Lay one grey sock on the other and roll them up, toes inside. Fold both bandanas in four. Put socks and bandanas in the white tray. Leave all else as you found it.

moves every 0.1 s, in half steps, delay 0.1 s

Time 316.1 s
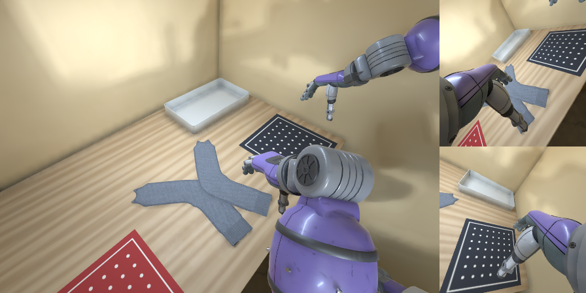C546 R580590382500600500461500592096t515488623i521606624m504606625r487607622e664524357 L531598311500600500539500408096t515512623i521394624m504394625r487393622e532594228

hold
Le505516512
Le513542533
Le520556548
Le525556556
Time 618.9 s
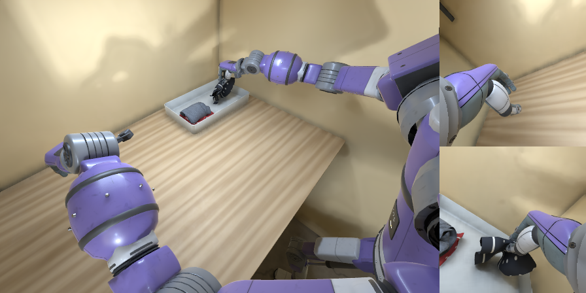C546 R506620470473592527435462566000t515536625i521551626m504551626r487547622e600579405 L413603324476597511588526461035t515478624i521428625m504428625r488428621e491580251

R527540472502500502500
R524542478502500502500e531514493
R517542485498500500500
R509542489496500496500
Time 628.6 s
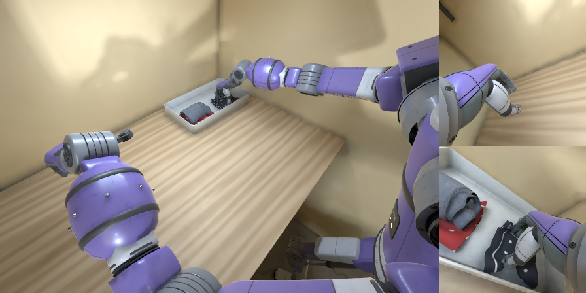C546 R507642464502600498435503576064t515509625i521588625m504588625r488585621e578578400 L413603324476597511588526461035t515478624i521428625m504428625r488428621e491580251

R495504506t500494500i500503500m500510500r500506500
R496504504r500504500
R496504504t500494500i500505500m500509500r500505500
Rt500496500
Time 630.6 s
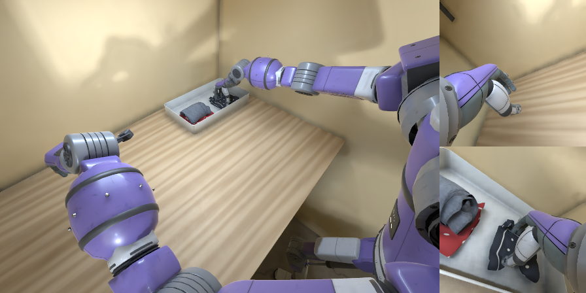C546 R506642465502600498435503576067t515507625i521586625m504592625r488583621e574576399 L413603324476597511588526461035t515478624i521428625m504428625r488428621e491580251

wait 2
Rm500498501
hold
R500500498
R502486498t500497500i500503500m500500501r500504500
R502474498t500493500i500507500m500503500r500510500
R502468500t500492500i500508501m500504500r500512500
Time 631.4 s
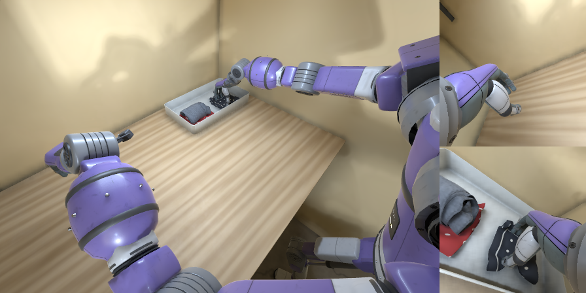C546 R506640465502600498435503576069t515506625i521588625m504592626r488585622e577576400 L413603324476597511588526461035t515478624i521428625m504428625r488428621e491580251

R502464498t500494500
R504456496502502502500i500502500
R509450493504504504500
R511446491504504504500
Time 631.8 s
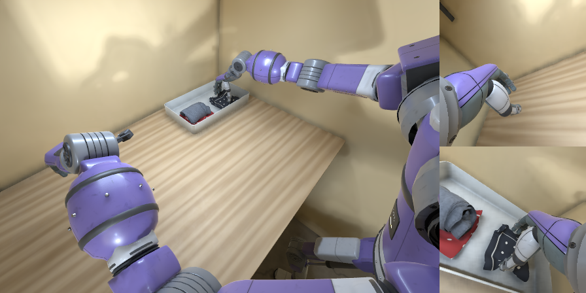C546 R507631464501600499436502577081t515498625i521595626m504595626r488596622e584575403 L413603324476597511588526461035t515478624i521428625m504428625r488428621e491580251

R511442487504506504500
R514444475506510505500
R522448460508516505500
R531452441510522505500
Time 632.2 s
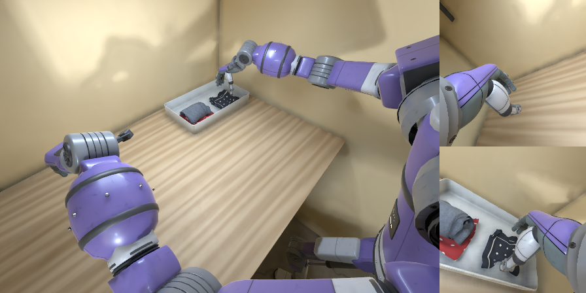C546 R509620461498600503440497580082t515498625i521595626m504595626r488596622e592573406 L413603324476597511588526461035t515478624i521428625m504428625r488428621e491580251

R536460431509524507500e563488510
R532468437507522507500
R522478454506516503500
R510490477
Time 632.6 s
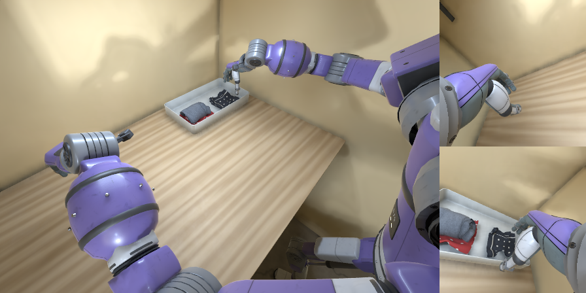C546 R516610447494599512456487589082t515498625i521595625m504595626r488596622e606571408 L413603324476597511588526461035t515478624i521428625m504428625r488428621e491580251

hold
hold
hold
R496500472502498502500
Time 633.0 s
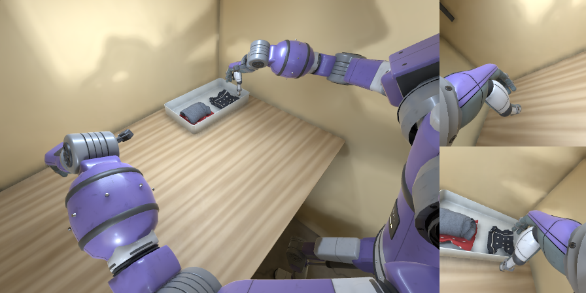C546 R517609446494599512457486589082t515498625i521595625m504595626r488596622e606571408 L413603324476597511588526461035t515478624i521428625m504428625r488428621e491580251

R491496441506494505500
R491494421508492503500
R490494411508490503500
R487496402508490505500
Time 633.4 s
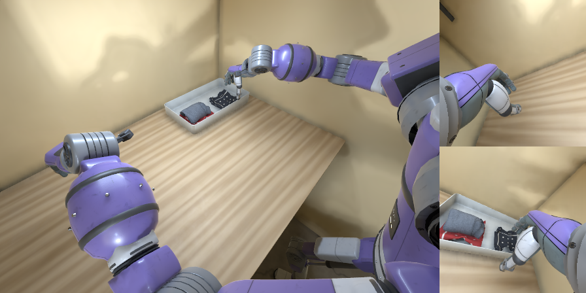C546 R516608432491598516454481587082t515498625i521595625m504595626r488596622e607573407 L413603324476597511588526461035t515478624i521428625m504428625r488428621e491580251

R486494404506490505500e486514495
R489496419506492503500e482512496
R492496437506494503500
R495498463502496502500
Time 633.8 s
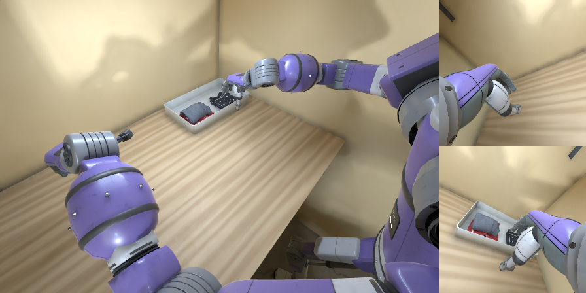C546 R513607413487597521449475582082t515498625i521595625m504595626r488596622e604577406 L413603324476597511588526461035t515478624i521428625m504428625r488428621e491580251

hold
hold
hold
hold
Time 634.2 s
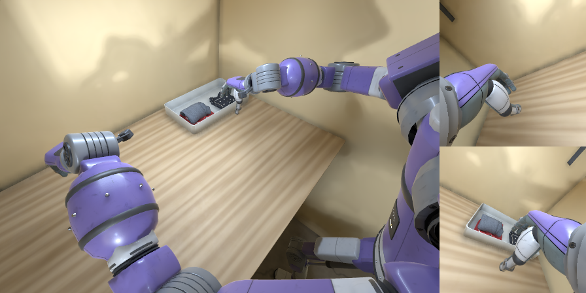C546 R513607410486597521448474581082t515498625i521595625m504595626r488596622e604577406 L413603324476597511588526461035t515478624i521428625m504428625r488428621e491580251

hold
hold
hold
hold
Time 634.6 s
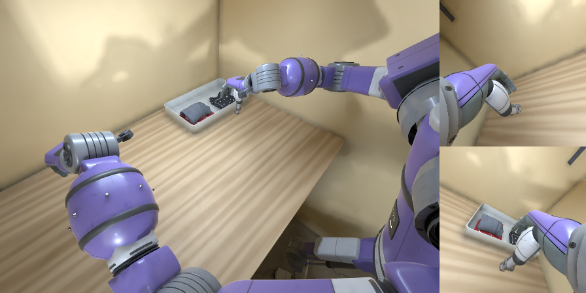C546 R513607410486597521448474581082t515498625i521595625m504595626r488596622e604577406 L413603324476597511588526461035t515478624i521428625m504428625r488428621e491580251

hold
hold
hold
hold
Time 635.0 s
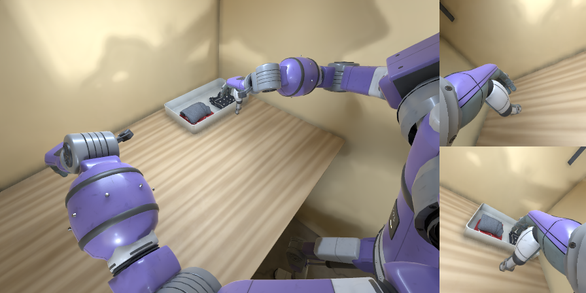C546 R513607410486597521448474581082t515498625i521595625m504595626r488596622e604577406 L413603324476597511588526461035t515478624i521428625m504428625r488428621e491580251

done
